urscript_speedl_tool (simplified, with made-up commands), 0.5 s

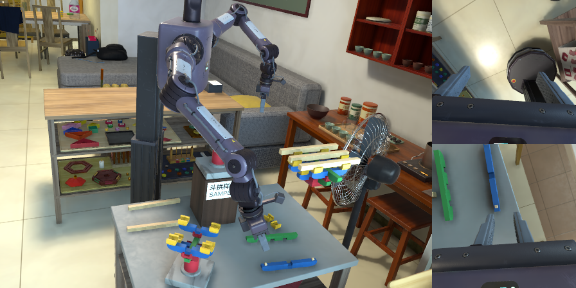R 217 721 917, 41 91 9, 17 2 -98, 31. L 305 607 1886, 0 100 0, -14 0 -99, 110. Base. Camera 854, 4 41 91, 99 -10 0

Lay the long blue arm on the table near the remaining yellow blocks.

right: speedl(in_tool([0.091, -0.048, 0.167, 0.03, 0.15, -0.14]), a=5)
right: rq_move(184)
left: speedl(in_tool([0.000, 0.000, 0.000, 0.00, 0.00, 0.00]), a=5)
left: rq_move(0)
set_base([0.000, 0.000, 0.000])
